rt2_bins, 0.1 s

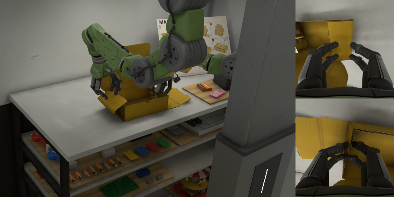R 468 -103 36, 9 0 -100, -12 99 -1, 0, tips 18 4 141, 18 17 144, -18 6 141, -18 -8 141. L 490 155 108, -2 -25 -97, 8 96 -26, 28, tips 18 21 146, 18 -24 147, -18 -24 147, -18 21 146. Base. Camera -706 965 826, 68 -58 -45, -62 -78 8

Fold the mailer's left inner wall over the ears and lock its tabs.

0 128 128 128 128 128 128 255 128 128 128 128 128 128 128 128 128 128 128 128 127 133 128 114 129 128 199 128 128 128 128 128 128 128 129 128 128 128 128 128 128 128
